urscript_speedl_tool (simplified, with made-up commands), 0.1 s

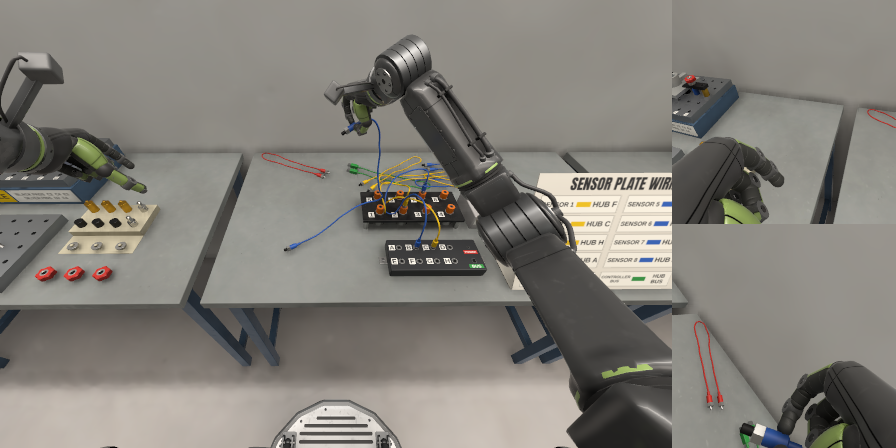R 45 294 563, 0 97 26, -37 -24 90, 2, tips 18 34 107, 20 57 109, 7 45 62, -10 43 55, -22 42 51. L -361 282 369, 36 88 30, 64 0 -76, 48, tips 15 -4 124, 15 -90 125, 7 -44 75, -10 -40 66, -21 -39 59. Base. Head 0 48. Camera 618, 0 75 67, 100 0 0

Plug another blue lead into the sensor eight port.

right: speedl(in_tool([-0.178, 0.061, 0.039, -0.22, -0.51, -0.48]), a=5)
right: rq_move(254)
right: set_thumb([0.001, 0.011, -0.010])
right: set_index([0.005, -0.020, -0.009])
right: set_middle([0.000, 0.000, 0.000])
right: set_ring([0.000, 0.000, 0.000])
right: set_little([0.000, 0.000, 0.000])
left: speedl(in_tool([0.000, 0.000, 0.000, 0.00, 0.00, 0.00]), a=5)
left: rq_move(127)
left: set_thumb([0.000, 0.000, 0.000])
left: set_index([0.000, 0.000, 0.000])
left: set_middle([0.000, 0.000, 0.000])
left: set_ring([0.000, 0.000, 0.000])
left: set_little([0.000, 0.000, 0.000])
set_base([0.000, 0.000, 0.00])
set_head([0.00, 0.00])
